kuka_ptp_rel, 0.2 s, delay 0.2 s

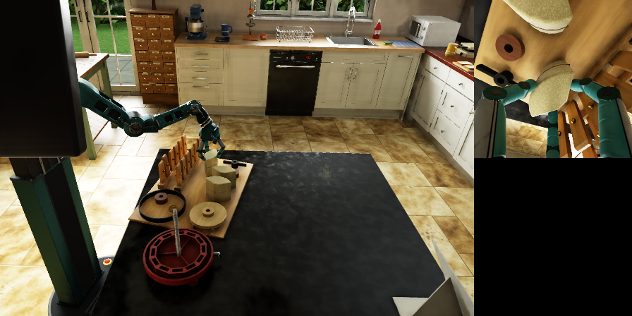R joints -39 37 66 -23 -71 -144, 537 317 106, 0 0 -100, -100 -6 0, 61, tips 0 -39 152, 34 20 152, -33 19 152. Torso joints 844. Base. Camera 977 -1010 952, -19 83 -53, 97 24 2

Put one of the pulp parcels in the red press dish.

PTP_REL {A1 0.68, A2 1.36, A3 5.37, A4 0.80, A5 -7.06, A6 -2.54}
GRIP(45.9)
SET_index({index_x 0.5, index_y -1.3, index_z 0.0})
SET_middle({middle_x -1.0, middle_y -0.6, middle_z 0.5})
